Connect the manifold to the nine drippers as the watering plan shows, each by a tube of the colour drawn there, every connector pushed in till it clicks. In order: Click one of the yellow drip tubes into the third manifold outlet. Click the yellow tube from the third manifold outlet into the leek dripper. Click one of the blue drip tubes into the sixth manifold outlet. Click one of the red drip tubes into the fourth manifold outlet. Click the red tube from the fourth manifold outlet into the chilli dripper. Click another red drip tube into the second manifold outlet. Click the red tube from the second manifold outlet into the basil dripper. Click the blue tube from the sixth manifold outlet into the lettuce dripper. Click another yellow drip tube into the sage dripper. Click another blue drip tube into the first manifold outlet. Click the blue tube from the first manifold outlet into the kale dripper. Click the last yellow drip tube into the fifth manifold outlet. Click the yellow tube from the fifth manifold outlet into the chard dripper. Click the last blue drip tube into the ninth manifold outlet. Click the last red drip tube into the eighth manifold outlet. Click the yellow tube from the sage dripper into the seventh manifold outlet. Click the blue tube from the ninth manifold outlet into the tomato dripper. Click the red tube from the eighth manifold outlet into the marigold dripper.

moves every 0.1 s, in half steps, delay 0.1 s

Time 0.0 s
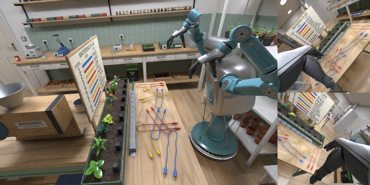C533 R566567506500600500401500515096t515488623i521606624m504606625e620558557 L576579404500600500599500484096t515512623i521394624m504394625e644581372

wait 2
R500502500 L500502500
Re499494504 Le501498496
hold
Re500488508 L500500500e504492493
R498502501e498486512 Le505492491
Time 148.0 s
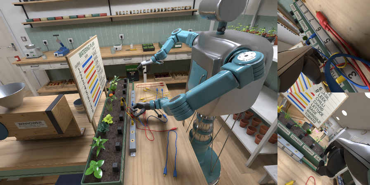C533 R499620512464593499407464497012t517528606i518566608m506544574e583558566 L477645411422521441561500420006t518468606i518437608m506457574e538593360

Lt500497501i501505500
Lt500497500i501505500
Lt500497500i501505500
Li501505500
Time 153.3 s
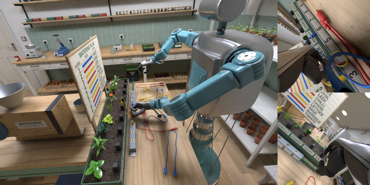C533 R499620512464593499407464497012t517528606i518566608m506544574e583558566 L477644411422521441560500420000t517462606i519446608m507456568e538593360

hold
L500500500500500500500m500500497
hold
hold
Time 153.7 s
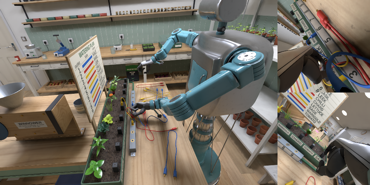C533 R499620512464593499407464497012t517528606i518566608m506544574e583558566 L477644411422521441560500420000t517462606i519447608m507456565e538593360

Li504517488m500499498
Lm500499499
Lt502488493i503512492m500500502
Lt501498498i501501497m500501507
Lt500504500i499493499m500501506
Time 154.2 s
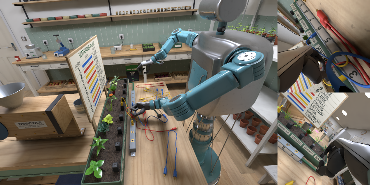C533 R499620512464593499407464497012t517528606i518566608m506544574e583558566 L477644410422521441560500420000t518462606i519446608m507456566e538593360

Lt500505501i499492500m499500508
Lt500506501i499493500
Lt500503500i499495500m500501503
Lt500501500m500500501
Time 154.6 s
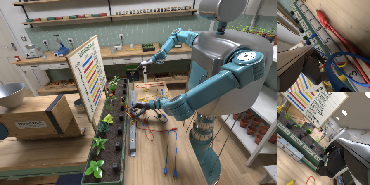C533 R499620512464593499407464497012t517528606i518566608m506544574e583558566 L477644411422521441560500420005t518468606i518439608m506456573e538593360

Lt500502500i499495500
L500502502
L502502502t500502500
L502502502
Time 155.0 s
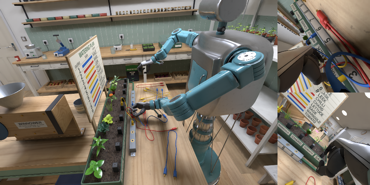C533 R499620512464593499407464497012t517528606i518566608m506544574e583558566 L477645411422521441560500420009t517469606i517434607m506457574e538593360

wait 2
Lt500497500i500501500
L500502496t500495500i500504500
Lt500496500i500505500
Li500505500
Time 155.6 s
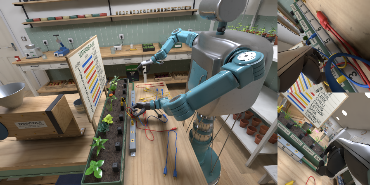C533 R499620512464593499407464497012t517528606i518566608m506544574e583558566 L477645411422521441560500420007t517468606i517434608m506457574e538593360

Li501505500
Li501505500
Lt500499500i501505500
Lt500498500i500505500
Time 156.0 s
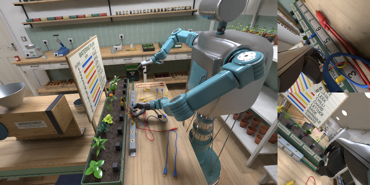C533 R499620512464593499407464497012t517528606i518566608m506544574e583558566 L477645410422521441560500420001t518465606i518440608m506457574e538593360

Lt500497500i499500500
Li500499500
Lt501497498i501505497m500500499
L498500500t501494496i502509496m500500497
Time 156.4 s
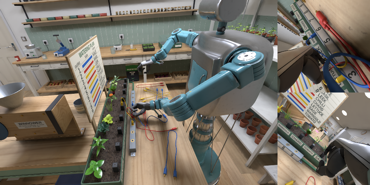C533 R499620512464593499407464497012t517528606i518566608m506544574e583558566 L477645410422521441560500420000t517463607i518442608m506457574e538593360

Li502510495
Lt501492495i502510494m500500497
Lt502490494i502512493m500500497
Lt502488493i502513492m500500497
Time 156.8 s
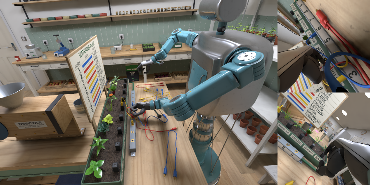C533 R499620512464593499407464497012t517528606i518566608m506544574e583558566 L477644410422520441560501420000t517462605i519445608m506456570e538593360

Lt502487493i503514491m500500497
Lt502485491i503515490m500500497
Lt502484491i503516490m500500497
Lm500500497
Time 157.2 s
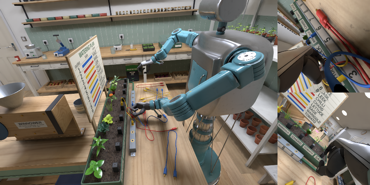C533 R499620512464593499407464497012t517528606i518566608m506544574e583558566 L477644410422520441560501420000t517462605i519446607m506456567e538593360

L504506500t503482488i504518487
L504512500t503481488i504519486m500499498
L504518502
L506522502m500499499
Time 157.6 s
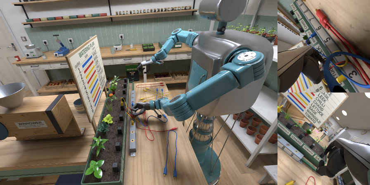C533 R499619512464593499407464497012t517528606i518566608m506544574e583558566 L477645410422520441561501420000t517461606i519446608m506456564e538593360

L508526502
L508530500
L510532500i505521485
L510530498498502494500
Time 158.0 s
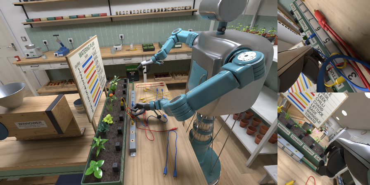C533 R499619512464593499407464497012t517528606i518566608m506544574e583558566 L477645411422519441561502421000t515460606i519445609m506455563e538594361

hold
L506522498
L504516500
L502504502
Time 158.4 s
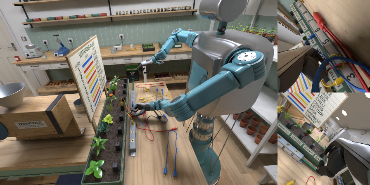C533 R499619512464593499407464497012t517528606i518566608m506544574e583558566 L477646411422520441560502420000t515460606i518445609m506455563e539595361

L500498502
L500498502
Lt504480487i505520484
Lt503483489i504517487
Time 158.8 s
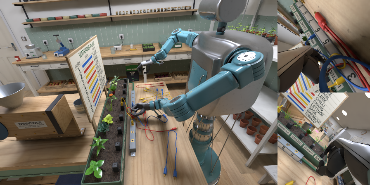C533 R499620512464593499407464497012t517528606i518566608m506544574e583558566 L477646411422521441560500420000t516461606i519447609m506455563e538594360

Lt503487492i503514490m500499499
Lt503489493i503512491
Lt502495496i501504495m500500503
Lt501503499i500496498m500501507
Lt501505501i499493500m500502511
Lt501506501i499493500m500501508
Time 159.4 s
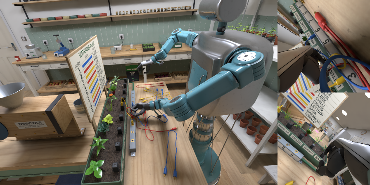C533 R499619512464593499407464497012t517528606i518566608m506544574e583558566 L477646411422521441560500420000t517463606i519444607m506456567e538594360

Li499494501
Lt500501500m500500502
Li500497500
L508496502t499505500i499493499
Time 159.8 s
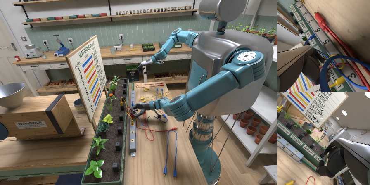C533 R499619512464593499407464497012t517528606i518566608m506544574e583558566 L477646411422521441560500420005t518468607i518438608m506456574e538594360

L524490511i499493499
L544482512502502492500t500504500i499494500e496490490
L566478508511504476500t500501500i500498500e495478468
L580476495517506463500i500502501e500472440
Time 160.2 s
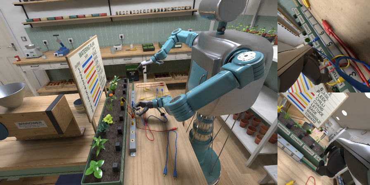C533 R499620512464593499407464497012t517528606i518566608m506544574e583558566 L484643413422525443559498419014t517472607i517430607m506457574e538593359

L589478481524508453500i500504501e509468418
L589484471528510445500t500499500i500504500e518462407
L583488465528512441500t501495498i501504498m500500499e526456401
L577494463528512441500t500499500i500502500m500500501e536454399
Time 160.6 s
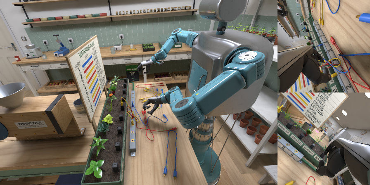C533 R499619512464593499407464497012t517528606i518566608m506544574e583558566 L503641409434561456551493414011t517472606i517434608m506457574e540586344

L574498461530512441500t500497498i501505498m500500499e546452402
L572504459530510439500t500502501i500500501m500500501e554450406
L572510457530510439500e557448416
L570516455530512439500
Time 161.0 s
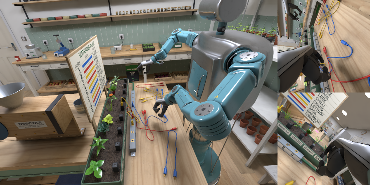C533 R499620512464593499407464497012t517528606i518566608m506544574e583558566 L520642402465591477540492409008t518470606i518436607m506457574e549577323

L570524453530512439500
L564534456528510445500
L551542464524506455500
L535546471517504467500e510498492
